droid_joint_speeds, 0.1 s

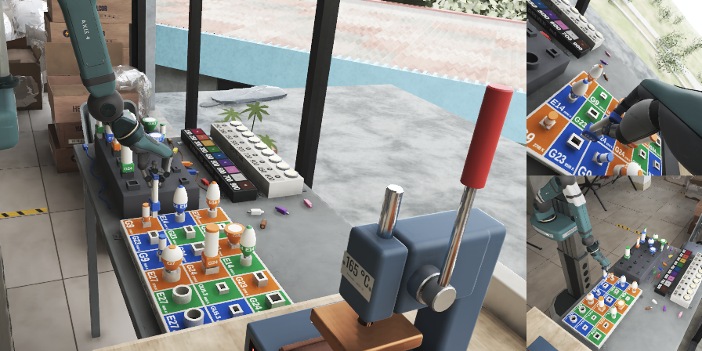R joints -89 45 123 -24 0, 54 493 197, 0 -1 -100, 2 100 -1, 0, tips 15 38 124, 16 55 125, 6 45 63. Torso joints 937. Base. Camera 1199 199 787, -81 41 -42, 41 91 10

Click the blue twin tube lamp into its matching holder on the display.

[0.00, 0.41, -0.17, -0.24, 0.00, 1.00, 0.000, 0.000, 0.000, 0.000, 0.000, 0.000, 0.000, 0.000, 0.000, 0.000, 0.000, 0.000, 0.00]
